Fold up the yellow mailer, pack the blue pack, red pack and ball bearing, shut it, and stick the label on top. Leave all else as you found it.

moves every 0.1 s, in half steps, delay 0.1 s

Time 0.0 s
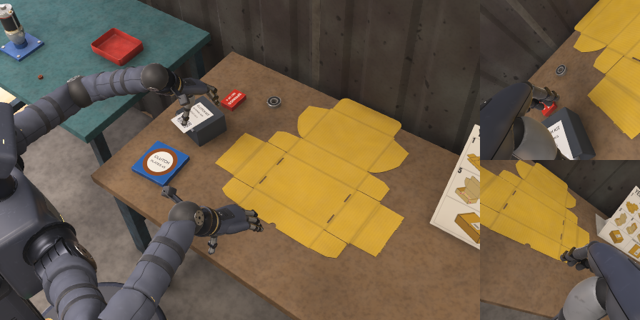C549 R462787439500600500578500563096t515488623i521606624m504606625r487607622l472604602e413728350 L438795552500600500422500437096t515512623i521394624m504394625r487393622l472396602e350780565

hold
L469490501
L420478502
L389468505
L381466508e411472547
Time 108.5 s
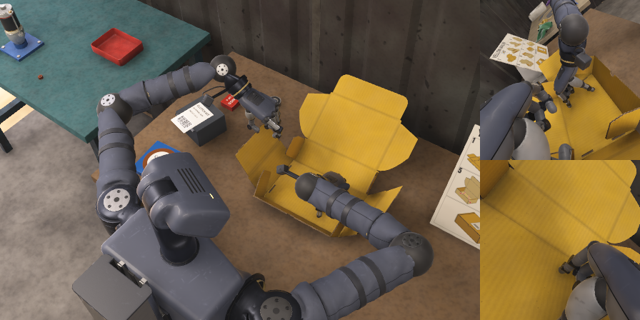C549 R526833495503600504564495577060t505490623i514585628m507545563r490543556l478542551e561773413 L486793523517598487421521558029t516484607i516422608m506456574r490460566l478461560e386764528

hold
hold
L506520479498478500500
L507536450496454497500
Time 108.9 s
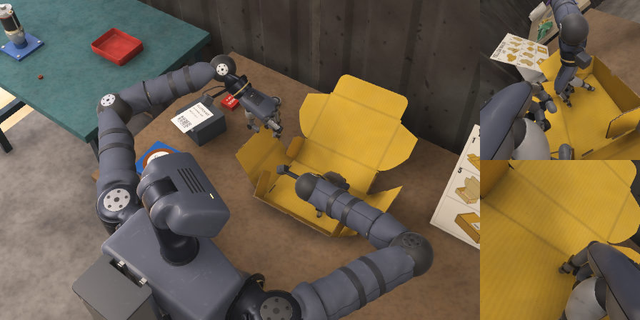C549 R526833495503600504564495577060t505490623i514585628m507545563r490543556l478542551e561773413 L486793522517598488420521556029t516484607i516422608m506456574r490460566l478461560e386764528

L504540440497446493500
L507536438497448493500
L508534443497454493500e471482489
L509532451499460494500
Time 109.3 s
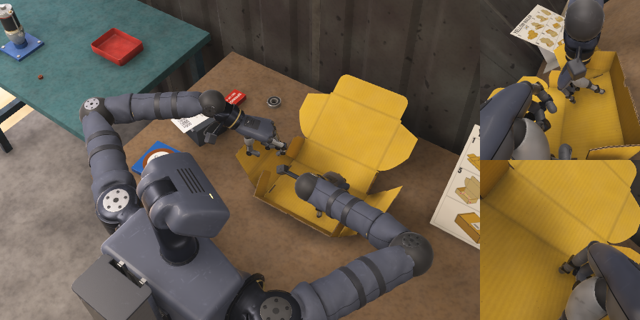C549 R526833495503600504564495577060t505490623i514585628m507545563r490543556l478542551e561773413 L487801508524597494406525521029t516484607i516422608m506456574r490460566l478461560e375764525

L508532455499462496500
L510538455499462496500e519530509
Re498520500 L511542457499460494500e536550512
L512548455501454494500
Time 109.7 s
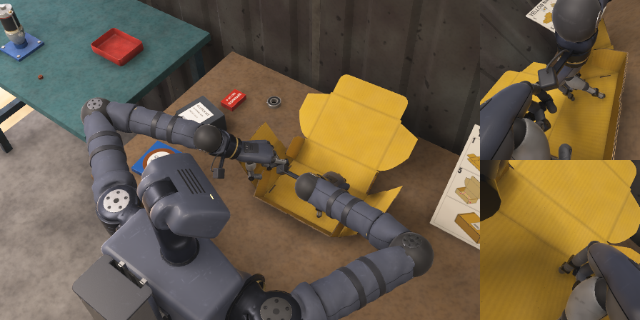C549 R526833495503600504564495577060t505490623i514585628m507545563r490543556l478542551e561773414 L487808497529596502404529493029t516484607i516422608m506456574r490460566l478461560e375765525

Rt509520505i501496500 L514554454501452494500
L515538472501468494500
L509516495
Rt509519505 L503508507
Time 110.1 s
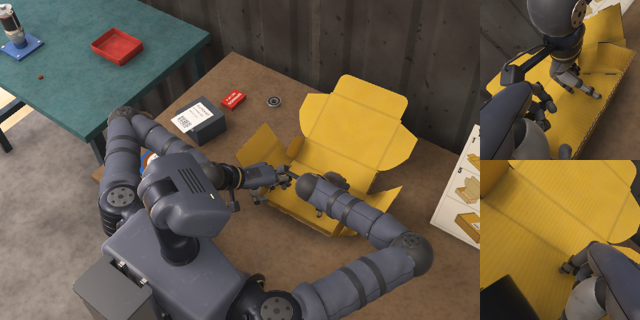C549 R526833495503600504564495577060t506490623i514585628m507545563r490543556l478542551e561773413 L489816488532594511411533468029t516484607i516422608m506456574r490460566l478461560e389777528

Rt509518505i501498500 L503506507
Rt509516505i501500500
Rt509515504i501501500 L497508508492512499500
Rt509514504 L482512509482530497500
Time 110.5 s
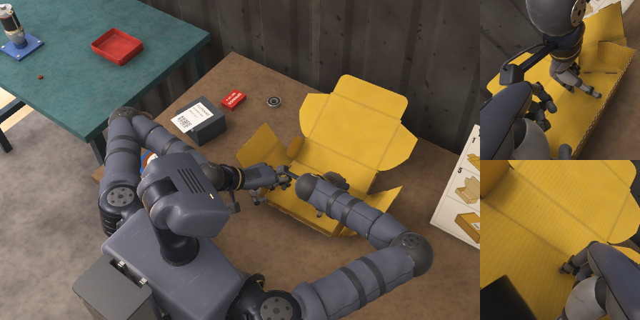C549 R526833495503600504564495577060t505490622i514585628m507545563r490543556l478542551e561773413 L489816488532594510411533469029t516484607i516422608m506456574r490460566l478461560e390778528

Rt509513504i501502500 L472518509478538496500
Rt509515504i501500500 L474524508479538494500
Rt510514504i502501500 L486534508485526493500
Rt510512504i502502500 L500542512492510497500
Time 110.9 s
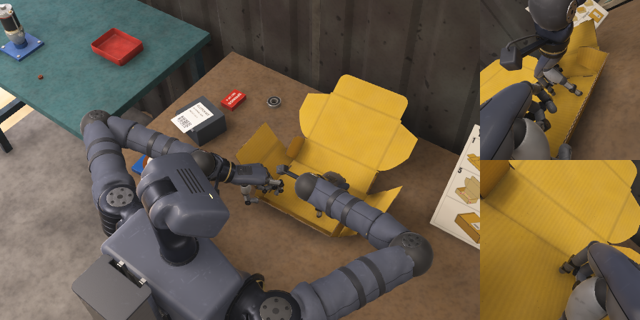C549 R526833495503600504564496577060t505490623i514586628m507545563r490543556l478542551e561773413 L483820488535593489406534489029t516484607i516422608m506456574r490460566l478461560e372775524

Ri501504500 L511536518
Rt509511504 L522520528
Ri501504499 L526504537
L527488541e517476509
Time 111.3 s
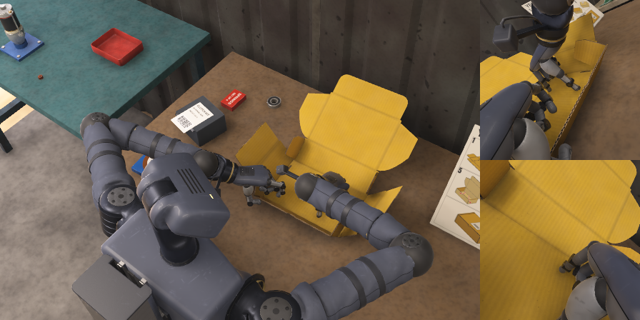C549 R526833495503600504564495577060t505491623i514587628m507545563r490543556l478542551e561773413 L486826491535593486406534490029t516484607i516422608m506456574r490460566l478461560e371776523

Rt510511504i502502500 L529484542e521472510
Rt510509504i502504500 L530488540
Rt510507503i502506499m500500501 L523494532t499500500
Rt509505503i501508499m500499502r500500501l500500501
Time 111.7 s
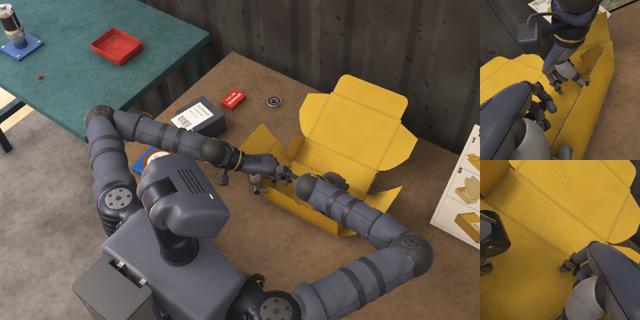C549 R526833495503600504564495577060t506492623i514588628m507545563r490543556l478542551e561773413 L491822499535593486406534490030t517485607i516422608m506456574r490460566l478461560e375772525

Rm500499503r500499502l501499502 L503498507
Rt509504502i501509499m500499503r500499503l501499503 L497488495t497498499
Rt509503502i501508498m500500504r500499504l501499503 L495464493t497498499
Rt509509504i501501500 L499438496
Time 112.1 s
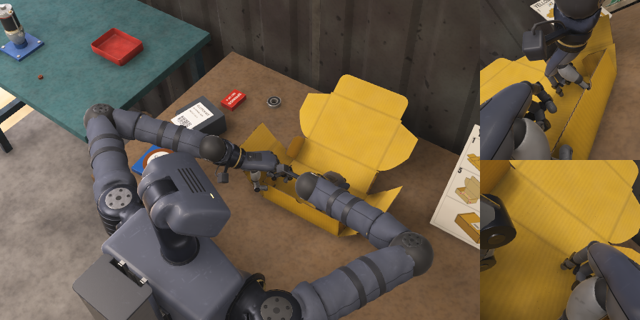C549 R526833495503600503564496577064t505489622i514593627m507544566r490542559l479541553e561773414 L490819498535593486407534490030t516484607i516422608m506456574r490460566l478461560e375770525

Rt509515505i501495501m500500501r499500500 L502446500
Rt509522505i502489501m500500498r499501498l500501498 L502478502t501500500
Rt509522505i502487501m500500497 L503500505
Rt509519505i502489501m500500497r500501497
